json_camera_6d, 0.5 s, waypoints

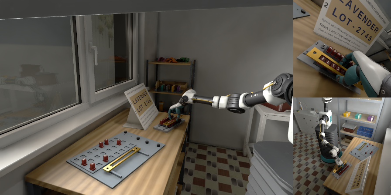R 203 159 1366, -2 97 25, -81 -16 56, 32, tips 15 24 124, 23 70 125, 6 70 126, -10 43 56, -22 42 51. Base. Camera 544, 2 -97 -25
{"arm": {"position": [0.203, 0.159, 1.366], "rotation": [-0.587, 0.186, -0.788, -0.809, -0.161, 0.565], "gripper": 0.032, "thumb": [0.015, 0.024, 0.124], "index": [0.023, 0.070, 0.125], "middle": [0.006, 0.070, 0.126], "ring": [-0.010, 0.043, 0.056], "little": [-0.022, 0.042, 0.051]}, "base": [0.000, 0.000, 0.000]}

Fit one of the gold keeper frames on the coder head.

{"arm": {"position": [0.201, 0.174, 1.370], "rotation": [-0.587, 0.186, -0.788, -0.809, -0.162, 0.565], "gripper": 0.017, "thumb": [0.016, 0.036, 0.121], "index": [0.023, 0.064, 0.124], "middle": [0.006, 0.064, 0.124], "ring": [-0.011, 0.042, 0.056], "little": [-0.021, 0.041, 0.051]}, "base": [0.000, 0.000, 0.000]}
